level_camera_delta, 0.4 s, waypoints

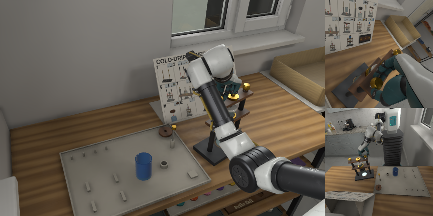R 219 551 806, -1 100 0, 59 0 81, 21, tips 14 28 124, 24 64 125, 6 64 125, -10 42 56, -22 42 51. Base. Camera 825, 2 60 80, 100 -4 0

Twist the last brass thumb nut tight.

R500500501499502499502t500498500i500502500m500502500r500500500l500500500 B500500500
